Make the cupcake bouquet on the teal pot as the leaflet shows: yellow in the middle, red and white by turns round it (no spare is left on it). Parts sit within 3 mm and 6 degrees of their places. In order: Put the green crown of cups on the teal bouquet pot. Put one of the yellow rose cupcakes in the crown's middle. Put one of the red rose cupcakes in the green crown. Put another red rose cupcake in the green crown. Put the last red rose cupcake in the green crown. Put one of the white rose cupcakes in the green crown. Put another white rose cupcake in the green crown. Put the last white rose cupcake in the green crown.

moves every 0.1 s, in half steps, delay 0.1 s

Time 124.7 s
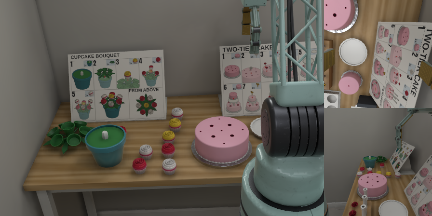C532 R574652597500600500503500600176e571490508

hold
B495500500
B483500500
B468500501
B457500501
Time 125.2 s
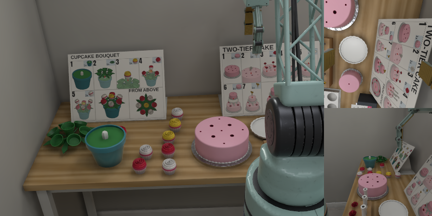C532 R578652597501600500503500600176e573490508

B452500501
B454499501
B464499501
B479501501
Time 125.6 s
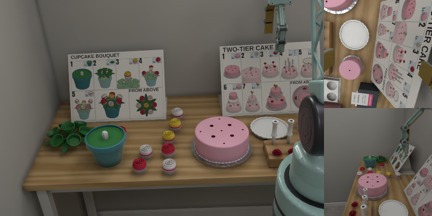C532 R599652597500600500502500600176e593490507

hold
hold
hold
hold
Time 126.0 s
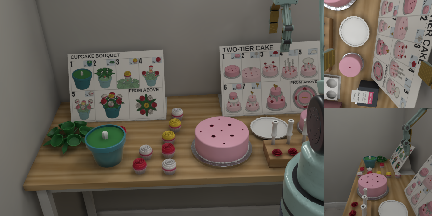C532 R601652597500600500502500600176e599490507

hold
hold
hold
R471506495500500500460
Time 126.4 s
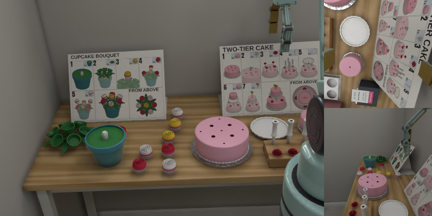C532 R601652596500600500502500600176e598490507

R438514493500500500460
R411518489500500500460
R400520487500500500500
R394522486500500502460
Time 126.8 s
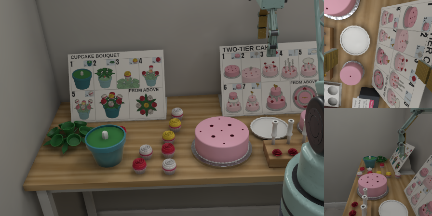C532 R587655595501600500503500600159e593490508

R392522487501500504460
R394522484499500504460
R394522484499500504460
R392524487501500504460
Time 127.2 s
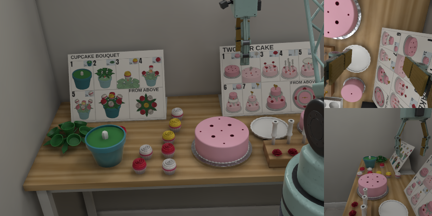C532 R563660591502600500503500600110e581492509

R392522487501500504465
R394522486
R394524486
R392524487
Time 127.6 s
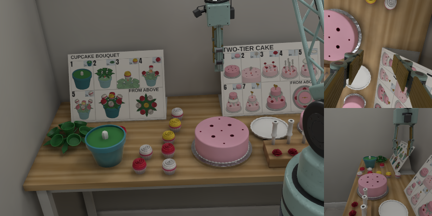C532 R539665588502600500503500600068e568495511

R392522487
R394522486
R394522486
R394522486
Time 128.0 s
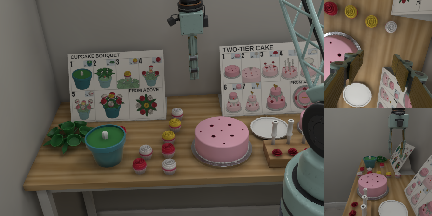C532 R516669585502600500503500600068e554499513

R392524489
R392524487
R394524486
R394524486
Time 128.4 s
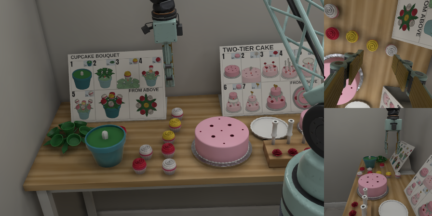C532 R492675582502600500503500600068e540505514

R392524489499502506500
R392522489
R392522489
R394524486
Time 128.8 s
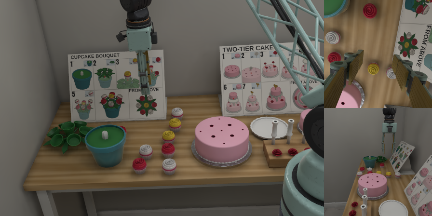C532 R468680579502600500504500600068e526513515

R392526487
R392524489
R392524489
R394524488501500504500
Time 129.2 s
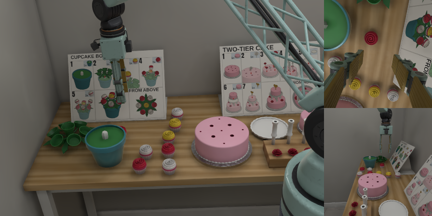C532 R445685576502600499504500600068e511522514

R394526488
R394526488
R392526489
R392526487
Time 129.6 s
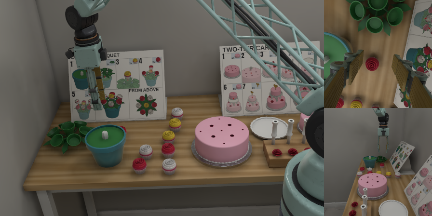C532 R421690572502600499504501600068e496534514

R394526488
R397528490
R401528491
R426528493
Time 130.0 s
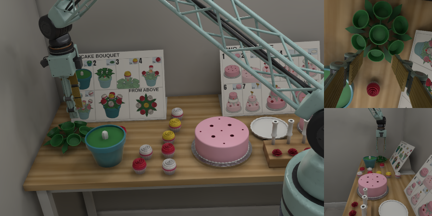C532 R398696569502600499504501600068e482550512

R455526496
R482516499
hold
hold
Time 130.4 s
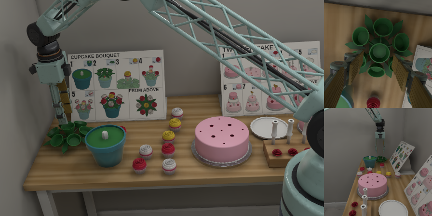C532 R389700568501600500504500600068e475559512

hold
hold
hold
R496526503500502500500
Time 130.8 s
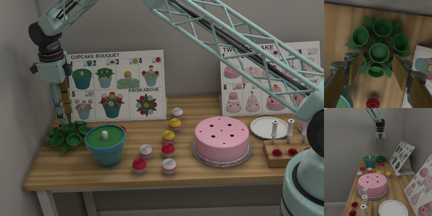C532 R390700568500600500504500600068e476558512

R493552505
R493562505
R498546502
R500524500
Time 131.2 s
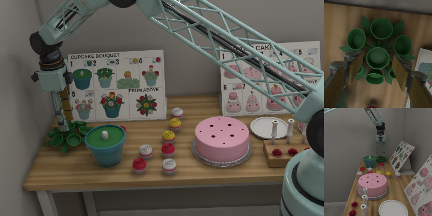C532 R389710569501600499505501600068e473564513

R500510500
hold
R500498500500500502481
hold
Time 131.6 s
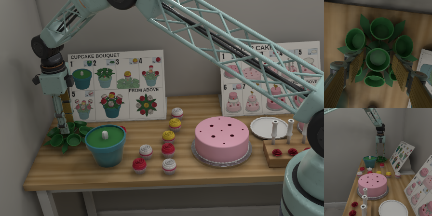C532 R389712569500600500505500600068e473566514

R500500500
hold
hold
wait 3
R502472500
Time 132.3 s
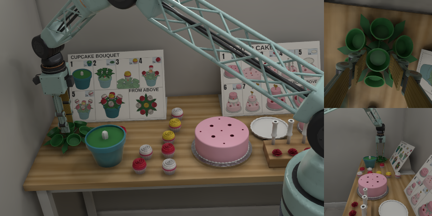C532 R389712569500600500505500600053e473565514

R504438497
R509408492
R516400487
R528402477
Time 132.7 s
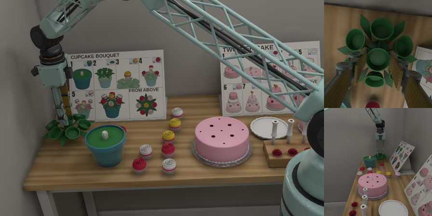C532 R389700568499600500505500600053e476557512

R541406468499498496500
R553420458
R564430450
R571438445
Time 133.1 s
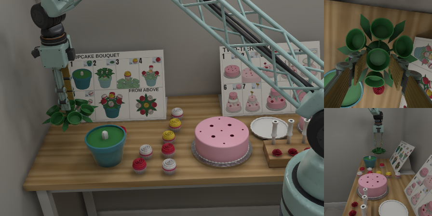C532 R398680562498600501504499600053e486538504

R575444442495498497500
R577452440
R577462440
R575478440
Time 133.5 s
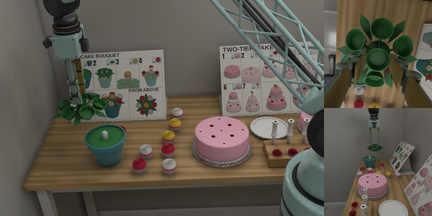C532 R414668549497600501503499600053e500519495

R571500445
R555532458
R538556471497498494500
R520560484
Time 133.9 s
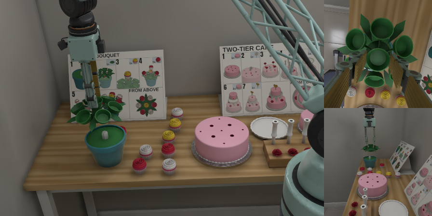C532 R429668538498600501503499600053e508509488

R509548492
R504526497500500500500
hold
hold
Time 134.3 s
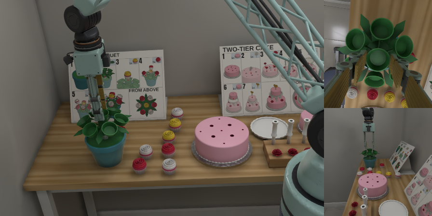C532 R432679536500600500502500600053e505513490

hold
hold
R500504498
R500508498
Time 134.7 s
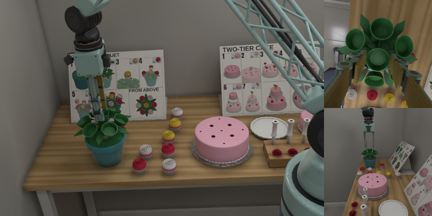C532 R432678535500600500502500600053e505512490

R498512500
R498510500
R500510500
R500510500
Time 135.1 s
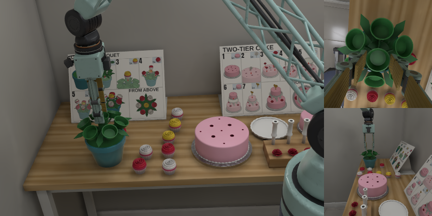C532 R432681535500600500502500600053e504514490

R500510500500500502500
R500510500
R500508500
R500510500
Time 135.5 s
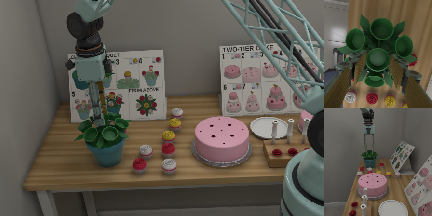C532 R432683535499600500502500600053e503514491

R500510500
R500510500
R500510500
R500510500
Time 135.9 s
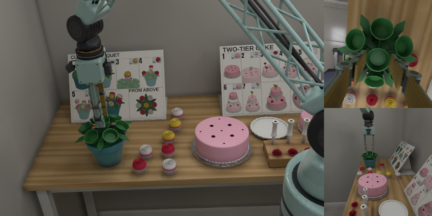C532 R432686535499600500502500600053e502516492

R500510500
R500510500
R500500500
hold
hold
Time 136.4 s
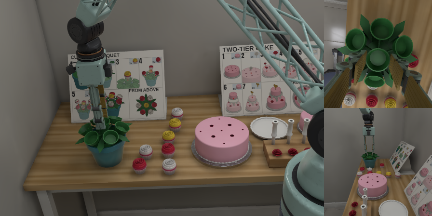C532 R432687535499600500502500600053e501516492

hold
hold
hold
R500500500500500500512
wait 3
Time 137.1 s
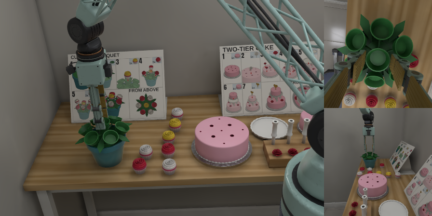C532 R432687535499600500502500600064e501516492

hold
hold
R502476500498504500500
R511456502500508500500
R537462512500514500500
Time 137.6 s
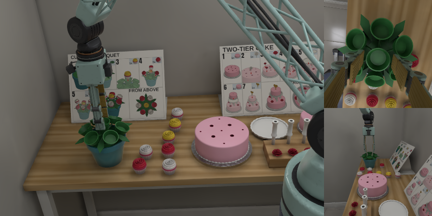C532 R432685535499600500504501600066e502515492

R561486522500522498500
R581510532498528498500
R591522531498532498500
R593532532500532498500
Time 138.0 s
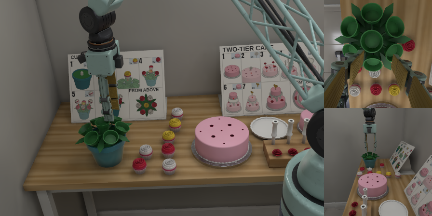C532 R444681540499600500519501598066e511510493

R591536531502532498500
R591540531502532498500
R588542529499532496500
R586546527499532496500
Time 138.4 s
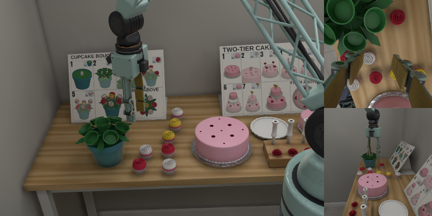C532 R465689547498600500543501590066e518509501

R582552528501532496500
R578556527501530496500
R569558522502528498500
R546552516502522498500
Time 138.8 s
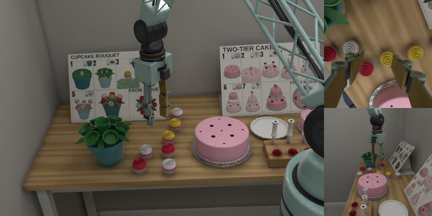C532 R483700553499600499564502577066e523513512

R524538508502514498500
R509522503
hold
hold
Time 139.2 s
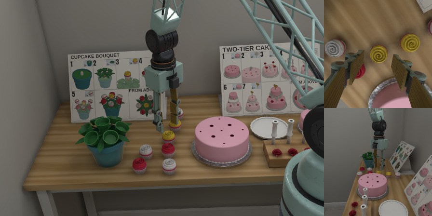C532 R490709555499600499573501569066e523517519

hold
R502518500
R502538500
R500548500
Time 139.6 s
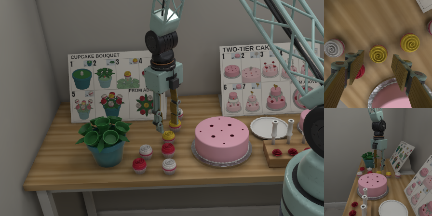C532 R490710555500600499573501569066e522518519

R500546500502500500500
R500538500
R500530500
R502516500
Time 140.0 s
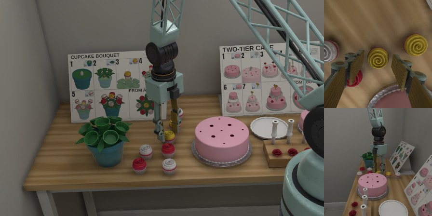C532 R490721555500600500573500569066e517526524

hold
hold
R500498500500500500478
R500500500
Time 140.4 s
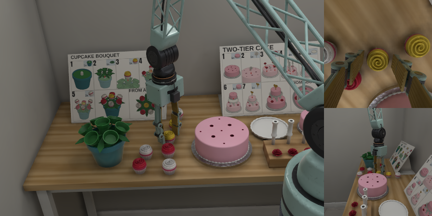C532 R490723555500600500573500569066e516527525

R500502500
hold
hold
hold
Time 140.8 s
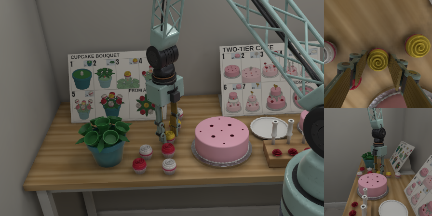C532 R490723555500600500573500569049e516527525

hold
hold
hold
R493474497
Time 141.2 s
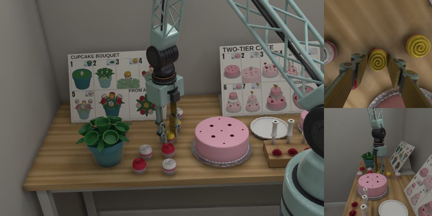C532 R490723555500600500573500569045e516527525

R483444495
R465422488
R448416483
R437414479
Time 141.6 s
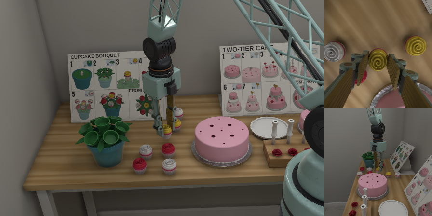C532 R486712554500600500573500569044e518520518

R433412477
R431418478
R429420476
R422426475
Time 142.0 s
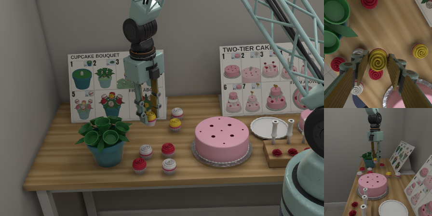C532 R472693549501600501573499569044e519510504

R416434472
R407450468
R401464467
R399480467
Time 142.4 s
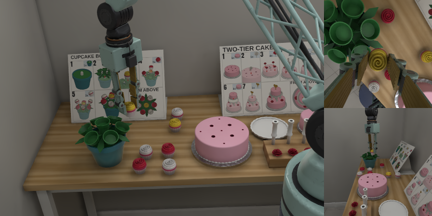C532 R454678543501600501573499569044e516507494

R403492468
R427508476
R455518486
R481514493
